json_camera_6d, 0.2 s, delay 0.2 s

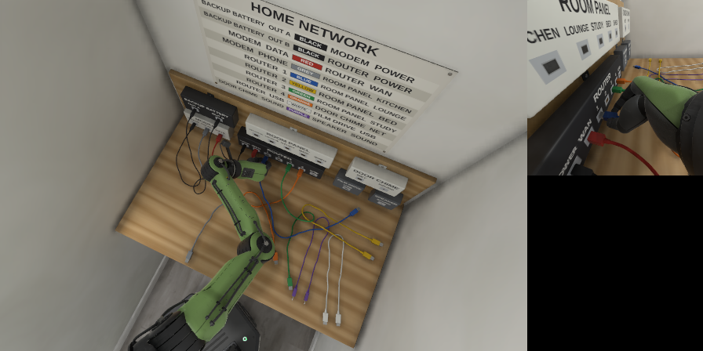R 0 -50 1272, 30 -29 91, 90 40 -17, 3, tips 16 34 124, 16 60 125, 6 45 62, -10 43 55. Base. Camera 2063, -1 -31 -95
{"arm": {"position": [0.000, -0.050, 1.272], "rotation": [0.310, -0.871, -0.381, 0.902, 0.395, -0.171], "gripper": 0.003, "thumb": [0.016, 0.034, 0.124], "index": [0.016, 0.060, 0.125], "middle": [0.006, 0.045, 0.062], "ring": [-0.010, 0.043, 0.055]}, "base": [0.000, 0.000, 0.000]}

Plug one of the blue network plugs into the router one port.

{"arm": {"position": [0.002, -0.056, 1.275], "rotation": [0.315, -0.874, -0.371, 0.903, 0.396, -0.167], "gripper": 0.000, "thumb": [0.020, 0.070, 0.106], "index": [0.023, 0.024, 0.104], "middle": [0.006, 0.045, 0.063], "ring": [-0.010, 0.042, 0.056]}, "base": [0.000, 0.000, 0.000]}
